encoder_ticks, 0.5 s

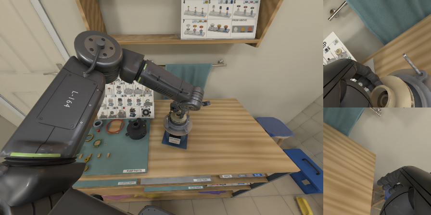R joints 26 108 -4 119 99 -68 29, 418 -385 383, 0 0 -100, 100 0 0, 81, tips 13 -10 103, 18 89 104, 3 90 105, -11 90 102, -24 88 86. L joints 118 13 -125 101 79 -76 122, 537 60 207, 0 0 -100, -82 -57 0, 32, tips 13 -18 104, 19 -62 105, 5 -62 105, -8 -34 53, -18 -33 48. Torso joints 714. Base. Head 18 42. Camera 132 23 611, 71 23 -67, 31 -95 0
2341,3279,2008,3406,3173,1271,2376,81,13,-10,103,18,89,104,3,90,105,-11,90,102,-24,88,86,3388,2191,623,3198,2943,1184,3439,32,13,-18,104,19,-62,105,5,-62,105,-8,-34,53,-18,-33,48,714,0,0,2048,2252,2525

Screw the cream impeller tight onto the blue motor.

2335,3280,2013,3403,3175,1271,2374,81,13,-10,103,18,89,104,3,90,105,-11,90,102,-24,88,86,3397,2377,603,3296,2815,1551,2887,18,13,-30,101,19,-57,104,5,-56,104,-8,-34,50,-17,-33,45,713,0,0,2048,2252,2525
